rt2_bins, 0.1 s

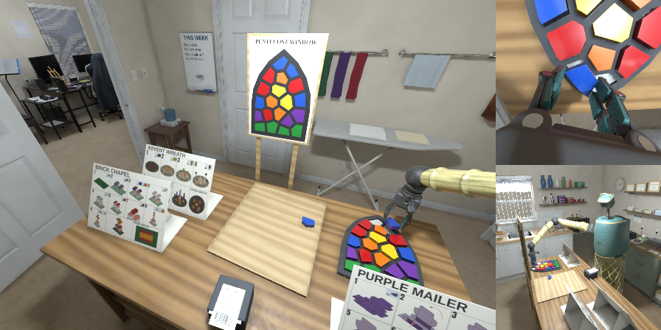R 748 -650 936, 0 1 -100, 68 73 0, 55. Base. Head 0 33. Camera 139 -3 1627, 83 0 -55, 0 -100 0

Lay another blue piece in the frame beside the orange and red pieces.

0 128 127 123 128 128 128 155 128 128 128 128 128
